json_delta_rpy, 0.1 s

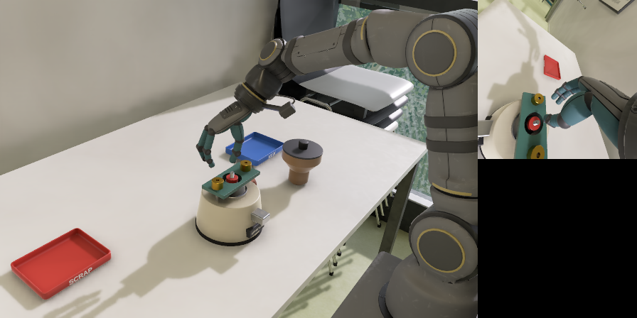R 482 12 904, 0 0 -100, 58 82 0, 31, tips 12 18 105, 20 61 105, 6 61 105. Base. Camera 27 594 1334, 50 -71 -50, -79 -61 6

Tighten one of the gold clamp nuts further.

{"arm": {"position": {"x": 0.9, "y": -3.7, "z": 0.1}, "rotation": {"roll": 0.0, "pitch": 0.0, "yaw": 10.8}}}
